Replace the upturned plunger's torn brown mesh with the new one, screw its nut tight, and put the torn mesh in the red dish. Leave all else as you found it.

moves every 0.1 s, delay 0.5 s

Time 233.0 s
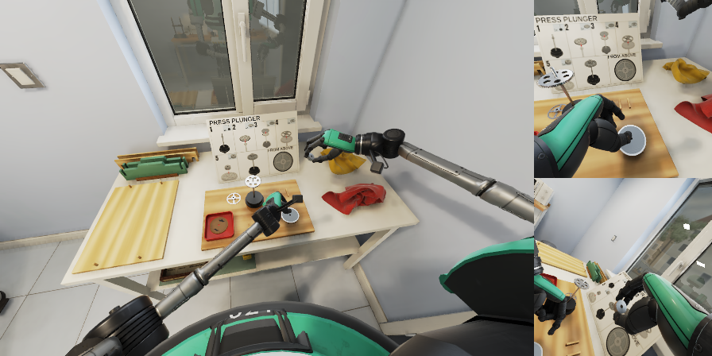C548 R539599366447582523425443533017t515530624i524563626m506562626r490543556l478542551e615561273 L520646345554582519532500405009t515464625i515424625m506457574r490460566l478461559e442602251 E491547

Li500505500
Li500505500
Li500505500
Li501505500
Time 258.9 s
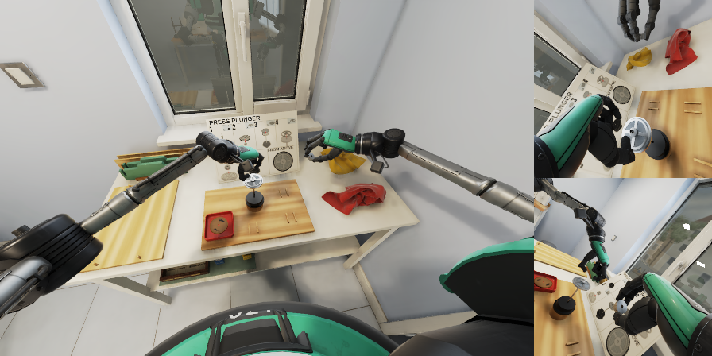C548 R539599366447582523425443533017t515530624i524562625m506562625r489543556l478542551e615561273 L487616360504600505437507422020t517478606i517429607m506457572r490460564l478461557e414574277 E491547

Lt502523517i498474516
Lt498530511i500472508
Lt498523504i501483501l500500501
Lt498512500i501493499
Lt499504499
hold
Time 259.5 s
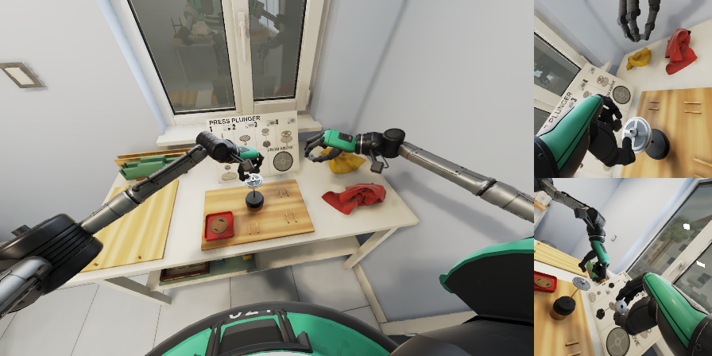C548 R539599365447582523425443533017t515530624i524562625m506562625r489543556l478542551e615561273 L488616360504600505437507422026t517481612i515423616m506457574r490460566l479461559e414574277 E491547

Lt499494501i500502501
L496499500499499498500t500490501i500508501
L491498501498497495500t500491501i500511501
L484497502496494491500t500494500i500507500
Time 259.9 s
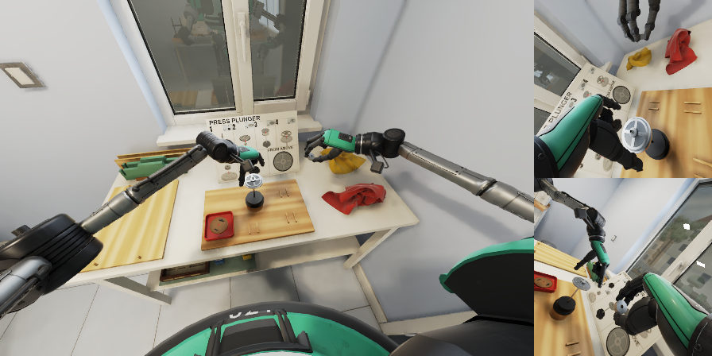C548 R539599365447582523425443533017t515530624i524562625m506562625r489543556l478542551e615561273 L488616360504600505437507422070t516511623i515395624m506457574r490460566l479461560e414574277 E491547

L479499502494492488500i500502500
R495500499500498498500 L480503503493491486500t500492501i500507501m500500499r500500499l500500499
R490500499500495496500 L483510502492490485500t500499500i500502500m499500500r500499500l501500500
R483501499500491494500 L488518501492490485500m500500501r500499500
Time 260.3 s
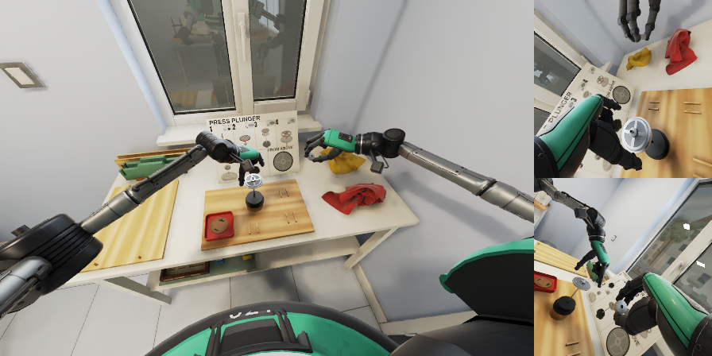C548 R539599365447582523425443533017t515530624i524562625m506562625r489543556l478542551e615561273 L487615360505600504438507422064t515506624i515398625m506457574r490460566l479461560e414574276 E491547

R477502499501488492500 L492524501492490485500m500500501r500500501
R472502498501485490500 L494526501493490485500
R470502498501485489500 L494526500493490485500
R470501498501485489500 L494526500492490485500
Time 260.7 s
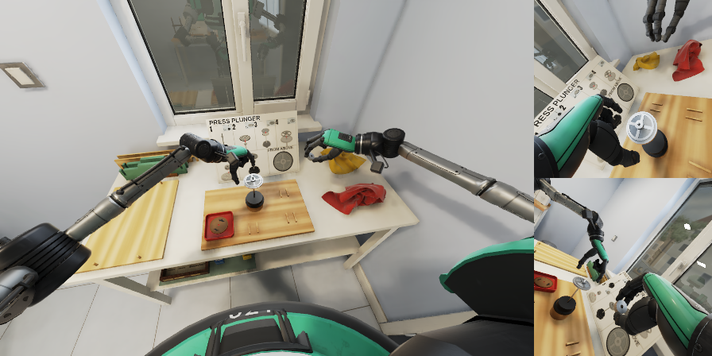C548 R538599365448582523424443532017t515530624i524562625m506562625r489543556l478542551e615561274 L480615361521598498448510415052t515499624i515407625m506457574r490460566l479461560e410576272 E491547

R470501498501484489500 L495526500493490485500
R470502498501484489500e473495528 L495527500493490485500
R470502497500485489500 L495527499493490485500
R470502497501485489500 L499526499493491487500
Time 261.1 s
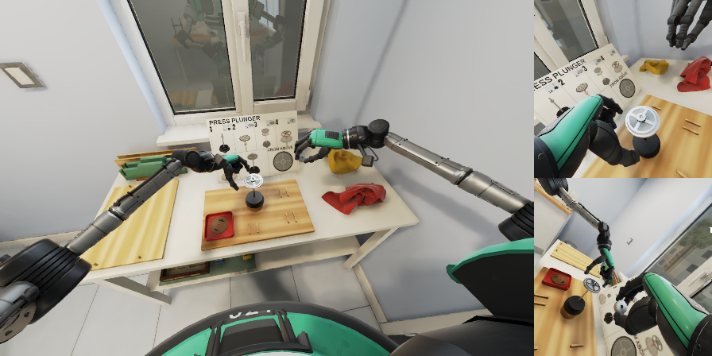C548 R529600364454588515414452518017t515530624i524562625m506562625r490543556l478542551e609562281 L477624361543590492463510408052t515499624i515407625m506457575r490460567l479461560e410581268 E491547

R469502497501484489500 L504526498495493489500
R469502498501484489500 L512524498497496493500
R469502497501485489500 L518521497498498497500
R470502497501485489500 L519517497
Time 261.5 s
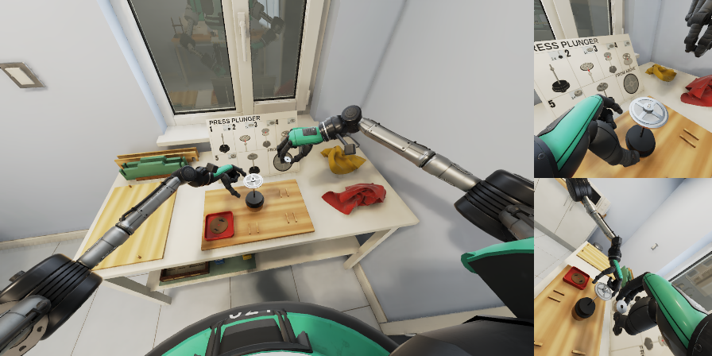C548 R517602363466594507406466496017t515530624i524562625m506562625r489543556l478542551e598562293 L476634361563577490478506403052t515499624i515407625m506457575r490460567l479461560e414587264 E491547

R470502497501485489500 L515514498
R473504498501485491500 L510509499
R478507498501485493500 L506504499
R487510498501486495500 L502502499
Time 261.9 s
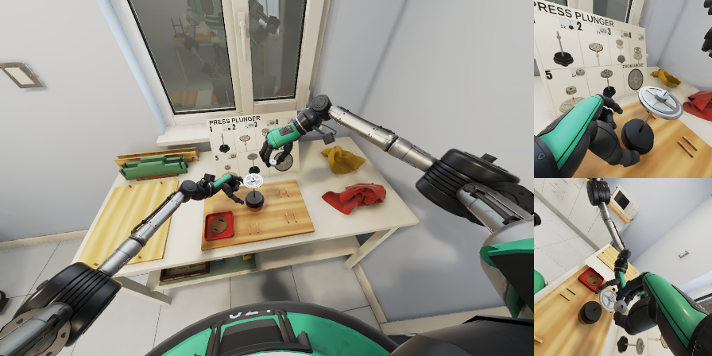C548 R504603362481598501405482474017t515530624i524562625m506562625r489543556l478542551e584560303 L478645361576565492488501401052t515499624i515407625m506457575r490460567l479461560e421591263 E491547

R494512499500488498500
R499511500500492499500
R500507500500495500500 L501499500
R500503500
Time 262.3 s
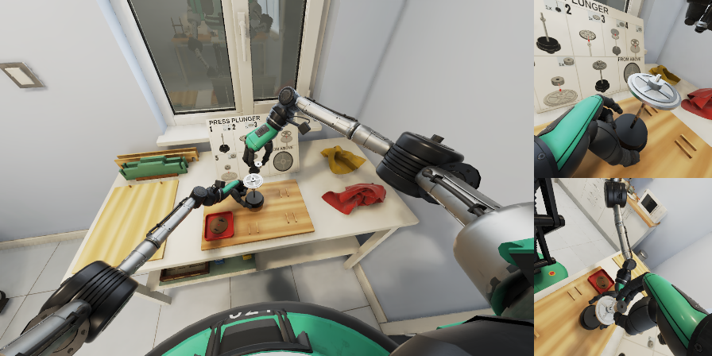C548 R492605361495600500412496454017t515530624i524562625m506562625r489543556l478542551e565556310 L485651360576564491489500401052t515499624i515407625m506457575r490460567l479461560e427593264 E491547

R499501500501499500500
R500500500
R501499500500500500500
hold
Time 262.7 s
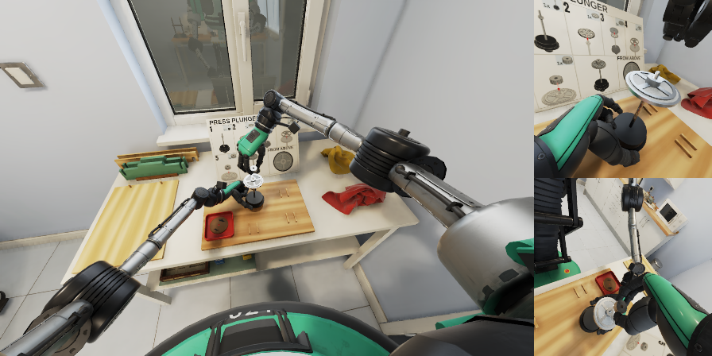C548 R489609360500600500421500439017t515530624i524562625m506562625r489543556l478542551e554555311 L485651360576564492489500401052t515499624i515407625m506457575r490460567l479461560e428593264 E491547

hold
Lt500496500i500505500
Lt500494500i500507500
Rt500511497i499492498m501496499 L500500500t500494500i500507500
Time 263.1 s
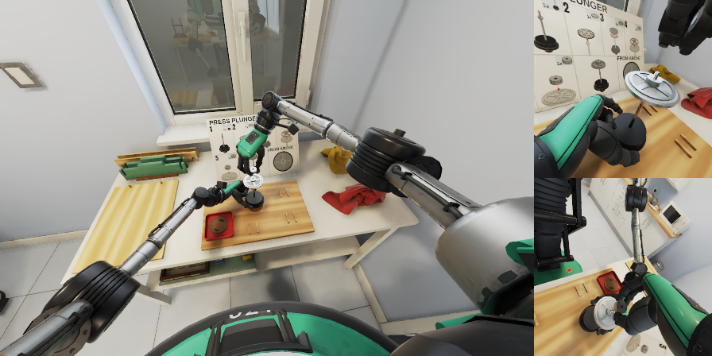C548 R489610360500600500422500437017t515530624i524562625m506562625r489543556l478542551e552555311 L485651360576564492489500401052t515499624i515407625m506457575r490460567l479461560e427593264 E491547

Lt500494500i500507500
Lt500495500i500502500
Lt500495500i500506500r500500499
Lt501483499i501518499m500500497r500500497l500500498
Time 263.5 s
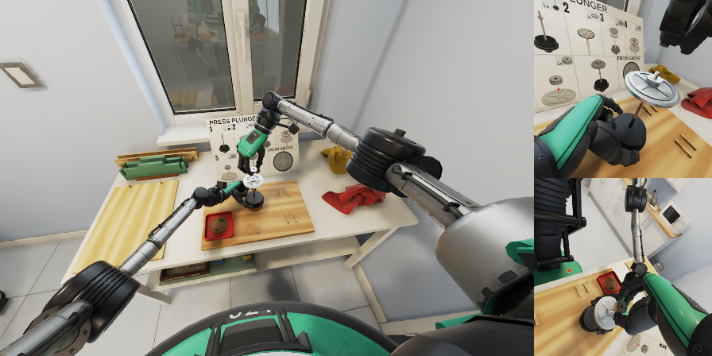C548 R489610360500600500422500437017t515530624i524562625m506562625r489543556l478542551e552555311 L485651360576564492489500401049t515497624i515410625m506457575r490460567l479461560e427593264 E491547

Lt501471497i502530496
Rt503511498m499494498 Lt502467495i503533494m500500497r500500497l500500497
Lt502466494i503533493m500500497r500500497
L500501500m500500497r500500497l501500498
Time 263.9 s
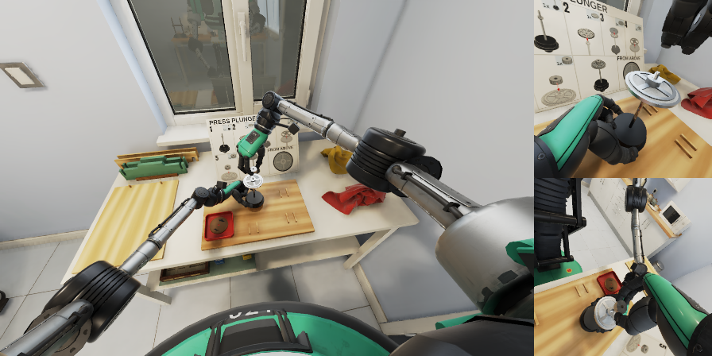C548 R489610360500600500422500437017t513530624i524562626m507563626r489543556l478542551e552555311 L485651360576564492489500401042t515493624i515414625m506457575r490460567l479461560e427593264 E491547

Lm500500497r500500497l501499498
L500502499m500500497r500500497l500499498
R500500500
L500503500m500500497r500499497l500500498
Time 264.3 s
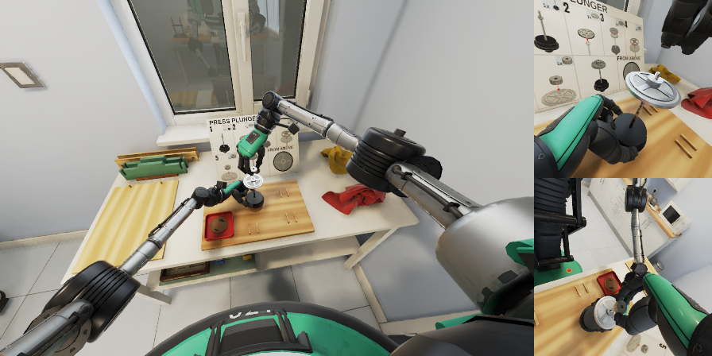C548 R489610360500600500422500437017t513530624i524561626m506562626r489543556l478542551e552555311 L485651360576564492489500401040t515492624i515417625m506457571r490460563l479461557e427593264 E491547

hold
R500500500t503512496m500496498 L501504499m500500497l500499498
L501505499
L501506499m500499498r499499499l500499499
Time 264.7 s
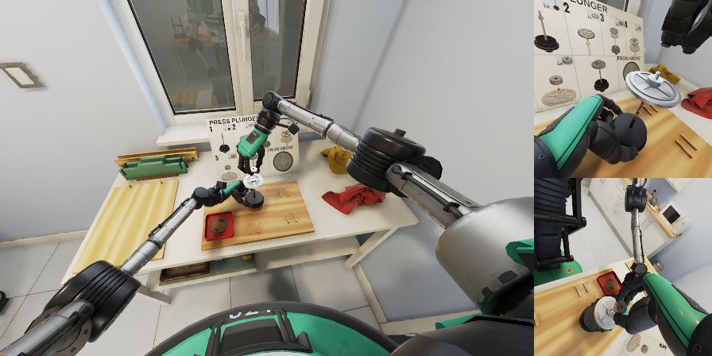C548 R489610360500600500422500437017t514529624i524561626m506562626r489543556l478542551e552555311 L485651361576564492489500401040t516491625i515416625m506456567r490460560l479460554e428593264 E491547

hold
hold
Lt499467494m500499500r500499499l500500499
R499502501
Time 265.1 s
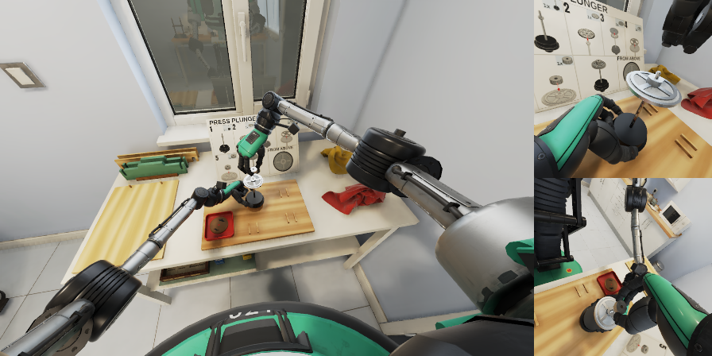C548 R489610360500600500422500437017t515530624i524562626m506562626r489543556l478542551e552555311 L485651361576564492489500401040t516491625i516417625m506456564r490459557l479459552e428593264 E491547

R499503501
R498504502
R498505502
R498506501
R499506501
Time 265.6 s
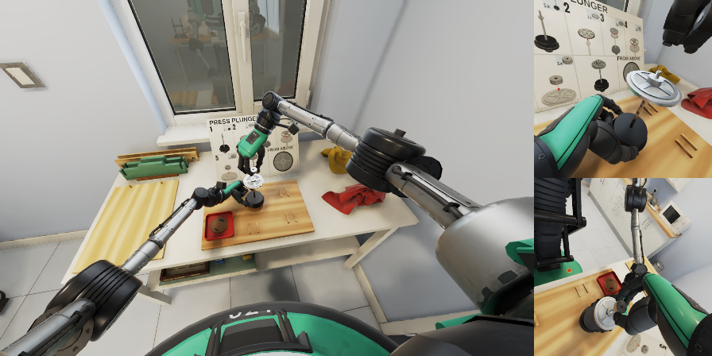C548 R489610360500600500422500437017t515530624i524562626m506562625r489543556l478542551e552555312 L485651361576564492489501401040t517491625i516417625m506455563r490458556l478458551e428593264 E491547

R500506501
R501506501
R501506501
R500505501
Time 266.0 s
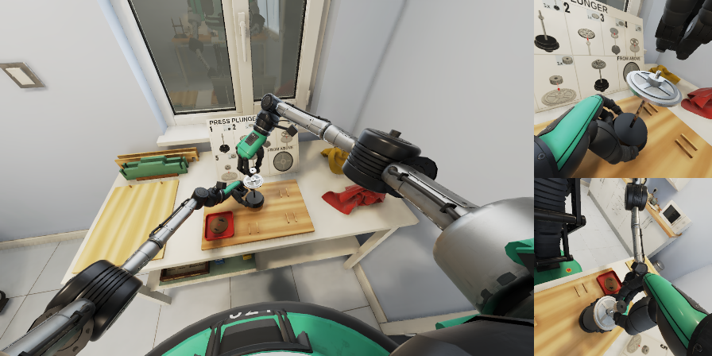C548 R488612361500600500422500437017t515530624i524562626m506562625r489543556l478542551e551555311 L485651361576564492489501401041t517491625i516417625m506455563r490458556l478459551e428593264 E491547

R500505501
R500506501
R500506501
R500506501
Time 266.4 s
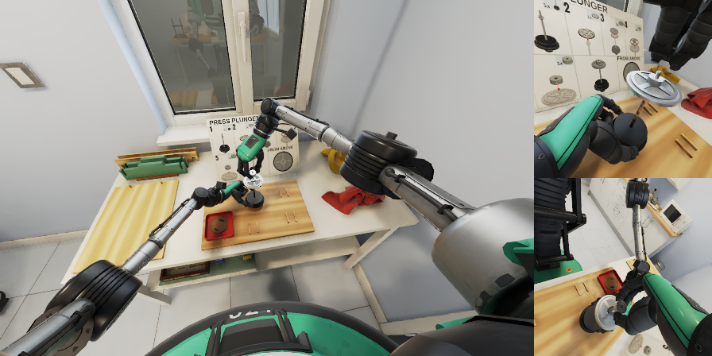C548 R488615361500600500422500437017t515530624i524562626m506562625r489543556l478542551e550556311 L485651361576564492489501401041t517491625i516417625m506455563r490458556l478459551e428593264 E491547

R500506501
R500506501
R500505501
R501504501
